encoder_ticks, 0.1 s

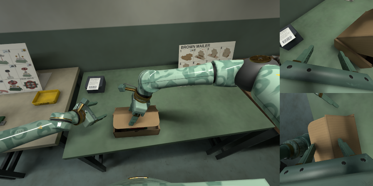R joints 84 19 -105 96 112 -63 0, 387 24 185, -15 37 -92, 99 3 -15, 71. L joints 39 57 -75 108 22 -30 32, 469 199 122, 65 -43 -63, -72 -62 -32, 78. Torso joints 438. Base. Camera 113 -3 671, 64 -3 -76, -4 -100 0
3007,2265,853,3137,3322,1327,2044,71,2495,2700,1194,3279,2295,1712,2412,78,438,0,0,2048

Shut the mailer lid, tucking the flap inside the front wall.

3005,2265,853,3136,3322,1327,2042,71,2751,2608,978,3138,2685,1719,2088,82,439,0,0,2048
